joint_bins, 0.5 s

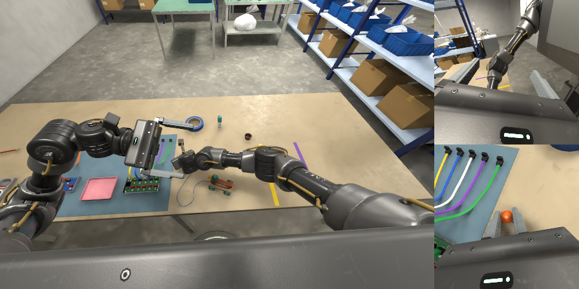R joints 51 -6 -92 66 -17 -49 -95, 556 163 15, 58 35 -73, 52 -85 0, 24. L joints 33 38 -20 138 -56 21 -124, 334 62 402, -18 -98 -7, -92 19 -35, 110. Torso joints 822. Base. Head -3 54. Camera 123 -4 707, 59 -3 -81, -6 -100 0

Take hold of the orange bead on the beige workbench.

133 136 133 144 120 125 129 1 128 128 128 129 128 127 129 255 128 128 128 128 128 128
